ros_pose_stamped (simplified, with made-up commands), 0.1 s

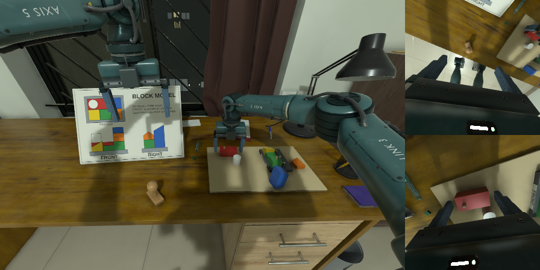R 603 -241 789, 0 -1 -100, -27 -96 1, 95. L 493 49 1036, 0 0 -100, 0 -100 0, 110. Base. Camera 116 -19 1209, 81 -18 -56, -22 -98 0
right_pose: {position: {x: 0.6028, y: -0.2406, z: 0.7892}, orientation: {x: 0.990, y: -0.138, z: -0.001, w: 0.005}}
right_gripper: {position: 0.0951}
left_pose: {position: {x: 0.4932, y: 0.0489, z: 1.0358}, orientation: {x: -1.000, y: 0.000, z: 0.000, w: 0.000}}
left_gripper: {position: 0.1100}
base: {forward: 0.0000, left: 0.0000, turn_left: 0.000}

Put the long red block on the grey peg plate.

right_pose: {position: {x: 0.6028, y: -0.2406, z: 0.7842}, orientation: {x: 0.990, y: -0.137, z: 0.000, w: 0.005}}
left_pose: {position: {x: 0.4931, y: 0.0489, z: 1.0358}, orientation: {x: -1.000, y: 0.000, z: 0.000, w: 0.000}}
